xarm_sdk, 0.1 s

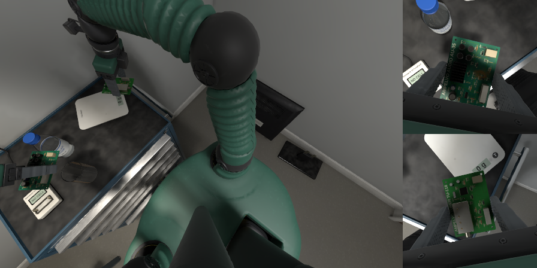R 519 -156 366, 21 15 -97, 57 -82 0, 69. L 473 188 370, 17 -19 -97, -77 -64 0, 79. Base. Head -52 69. Camera 68 -44 819, 22 -29 -93, -79 -61 0
right.set_servo_cartesian([518.6, -155.6, 366.2, -180.0, -14.9, 34.5])
right.set_gripper_position(533)
left.set_servo_cartesian([473.1, 187.5, 370.4, -179.8, -14.9, -50.1])
left.set_gripper_position(612)
base.move(0.0, 0.0, 0.0)
head.move(-52.1, 68.8)

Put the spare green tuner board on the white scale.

right.set_servo_cartesian([545.5, -134.8, 362.1, -179.8, -15.3, 25.0])
right.set_gripper_position(448)
left.set_servo_cartesian([472.7, 187.6, 370.7, -179.8, -14.9, -50.1])
left.set_gripper_position(525)
base.move(0.0, -0.1, 0.0)
